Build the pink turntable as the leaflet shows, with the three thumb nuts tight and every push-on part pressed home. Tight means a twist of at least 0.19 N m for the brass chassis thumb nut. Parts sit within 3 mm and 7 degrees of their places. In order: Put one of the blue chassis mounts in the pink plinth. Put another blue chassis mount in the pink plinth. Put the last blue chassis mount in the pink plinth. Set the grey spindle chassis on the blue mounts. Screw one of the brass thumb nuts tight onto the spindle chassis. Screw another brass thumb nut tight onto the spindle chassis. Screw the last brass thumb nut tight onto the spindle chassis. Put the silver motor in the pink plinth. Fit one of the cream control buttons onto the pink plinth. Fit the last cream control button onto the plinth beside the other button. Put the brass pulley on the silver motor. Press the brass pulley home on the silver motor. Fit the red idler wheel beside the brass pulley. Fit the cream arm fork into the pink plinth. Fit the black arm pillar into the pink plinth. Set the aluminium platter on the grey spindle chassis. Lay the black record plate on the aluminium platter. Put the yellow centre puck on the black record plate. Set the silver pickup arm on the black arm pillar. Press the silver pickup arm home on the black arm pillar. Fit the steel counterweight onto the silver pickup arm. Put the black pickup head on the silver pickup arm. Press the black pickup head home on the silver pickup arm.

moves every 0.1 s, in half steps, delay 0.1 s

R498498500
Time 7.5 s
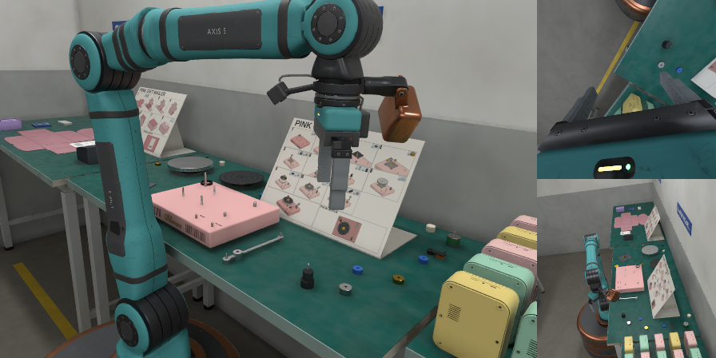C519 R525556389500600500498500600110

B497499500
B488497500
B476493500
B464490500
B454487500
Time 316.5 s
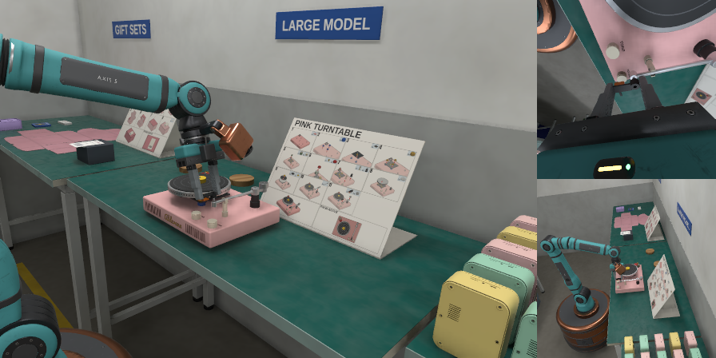C519 R466591476522595478569500572043

hold
R498494500
hold
hold
R498500500498500502500
R498502498497498505500
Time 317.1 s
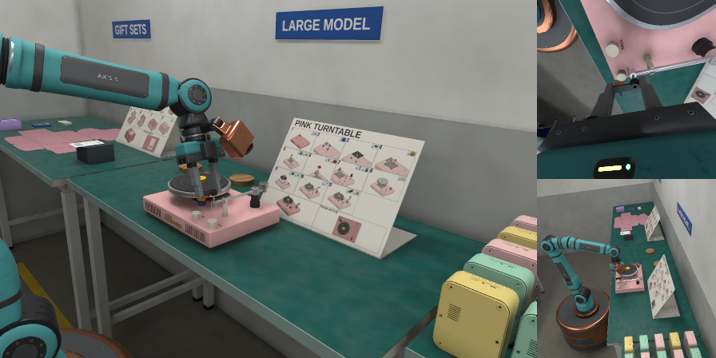C519 R466590476522595478569501572043

R498504498
R498506498497498503500
R498508500
R498508500
hold
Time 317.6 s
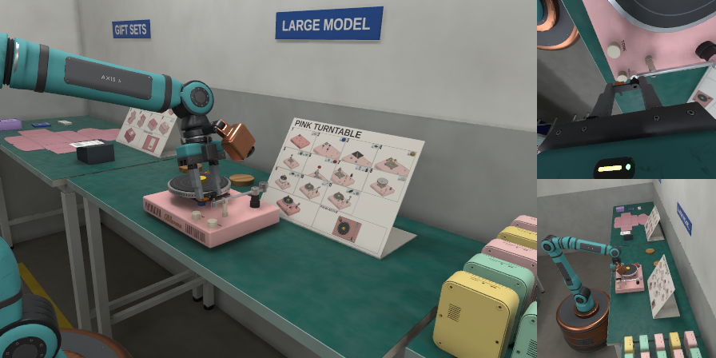C519 R466592476520595476569504573043

R498502498
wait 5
R500504498
R500506498
R500510500
R498512500
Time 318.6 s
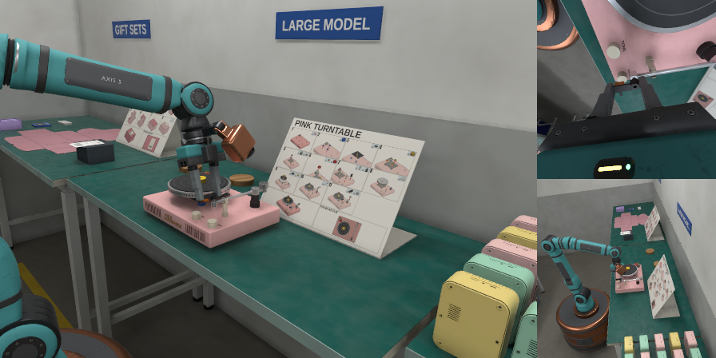C519 R466592476520595476569504573043

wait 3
R500508500
hold
hold
R500504500
R500500500
hold
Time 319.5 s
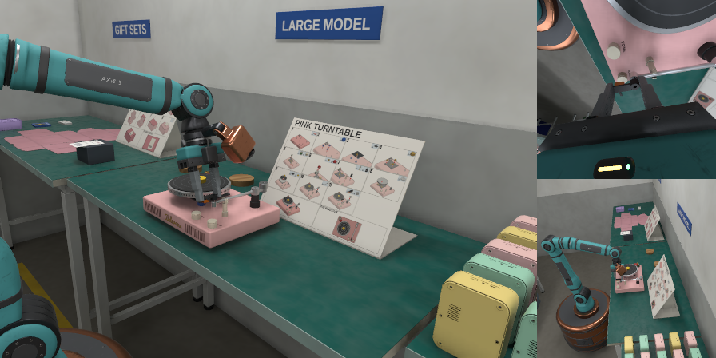C519 R466593476520595476569504573043

hold
R500504500
R500506500
R500508500
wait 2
R500502500
R500498500500500500510
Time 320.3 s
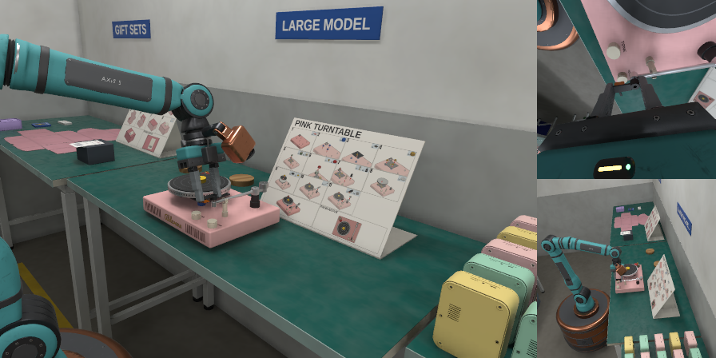C519 R466593476520595476569504573043

hold
hold
R496496499
hold
R498496498
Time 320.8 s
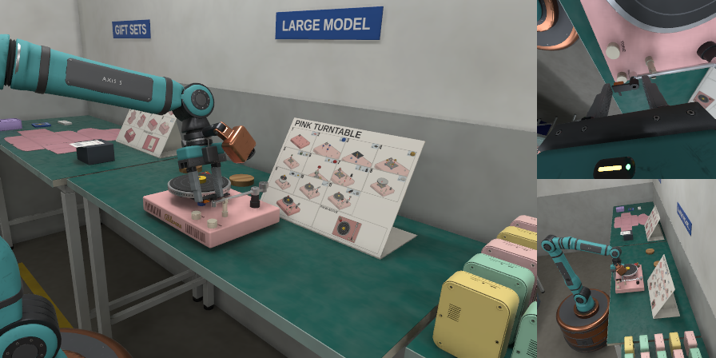C519 R467592476520595476569504573053

R498496500
hold
R498496500
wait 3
R498486498
R500474498502500502500
R500470502508500507500
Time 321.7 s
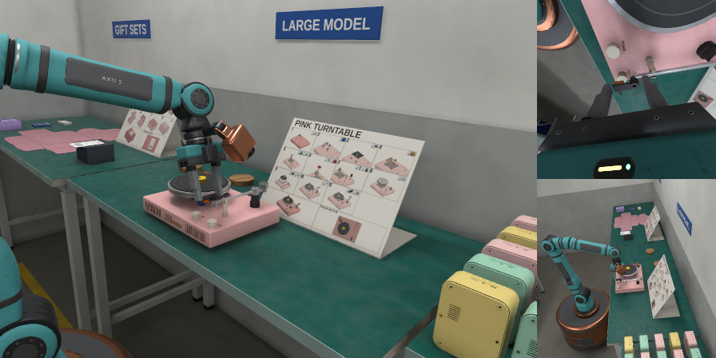C519 R467591476520595476569504573053

R503478505515502511500
R506492511525504521500
R509500512533504528500
R508502510530504526500
R506500507523502520460
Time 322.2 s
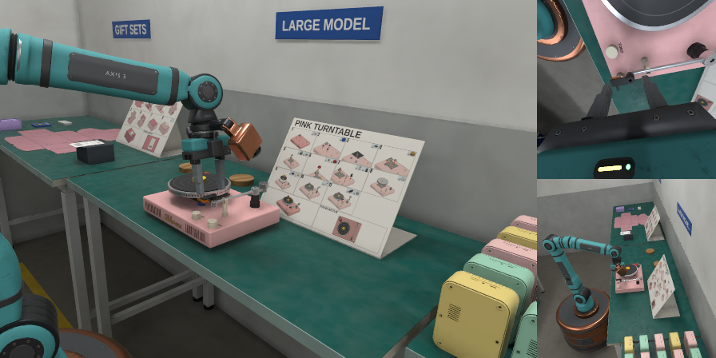C519 R468588478506599492570501572053

R503498503513502512460
R500498502507500505460
hold
hold
hold
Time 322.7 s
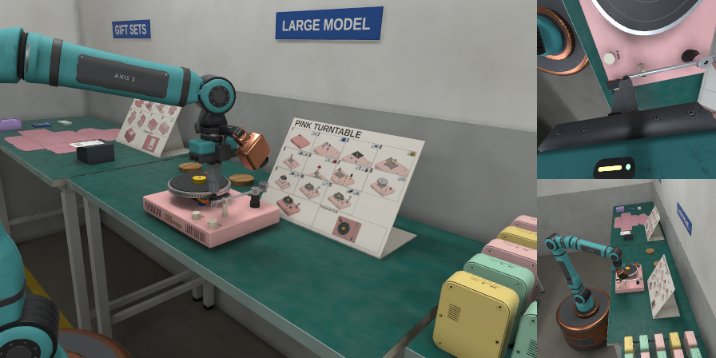C519 R469589479500600501570500571000

R498500498
R498506498
R498512498
R498516500
R498518500
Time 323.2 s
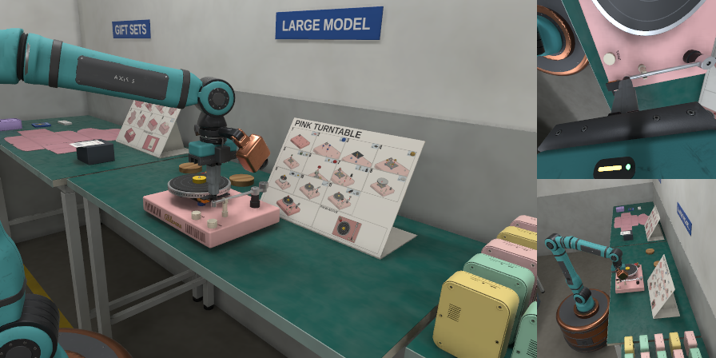C519 R469590479500600500570500571000

R498518500
R498522500
hold
hold
hold
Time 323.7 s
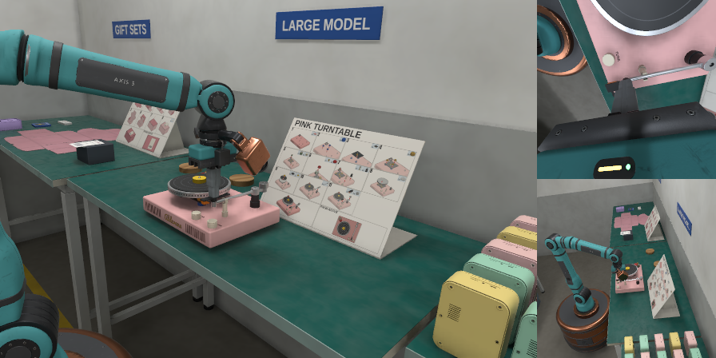C519 R469592479500600500570500571000

hold
R498516500
R498520500
R498524500
R498528500
hold
R498530500
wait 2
R498516500
R498498498498500500540
R495462497498500500540
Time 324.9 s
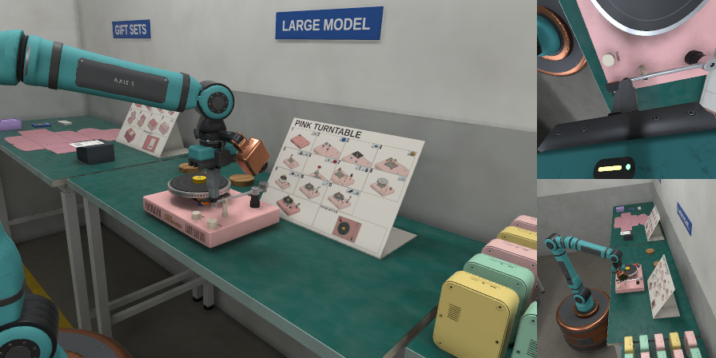C519 R469592479500600500570500571001

R492422493500500500540
R482386483500500500537
R472378473
R471396471
R477422478
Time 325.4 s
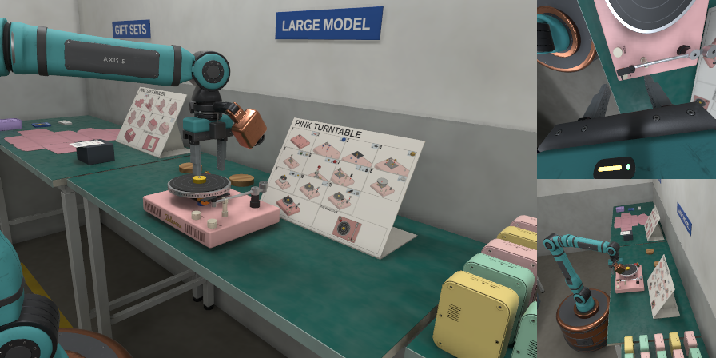C519 R465571475500600500570500571060

R487456486
R495480495
R498494498
hold
hold
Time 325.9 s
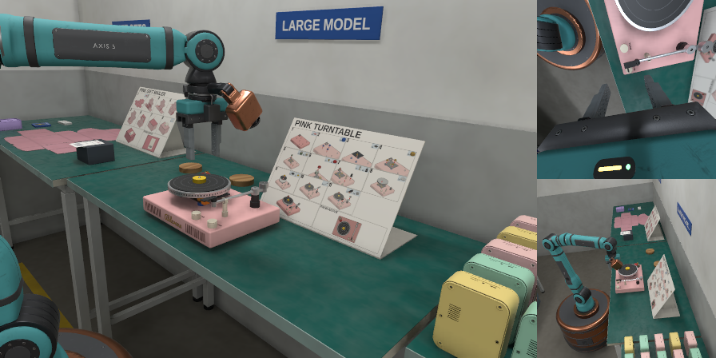C519 R464565473500600500570500571060

R498498498
hold
hold
hold
hold
